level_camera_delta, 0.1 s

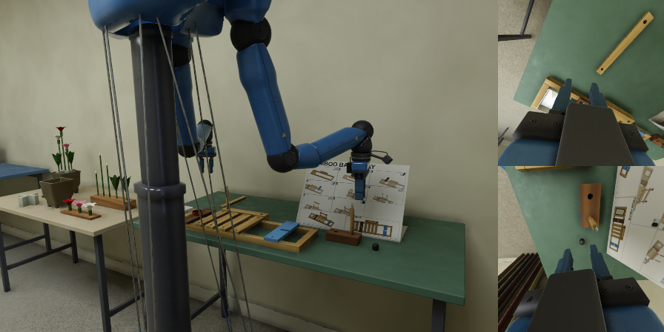R 383 313 1177, 0 100 0, 41 0 91, 36. L -223 315 1738, 0 100 0, 99 0 -11, 36. Base. Camera 1306, 0 17 99, 100 2 0

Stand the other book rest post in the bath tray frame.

R501501497500500500500 L501498497500500500500 B507525500
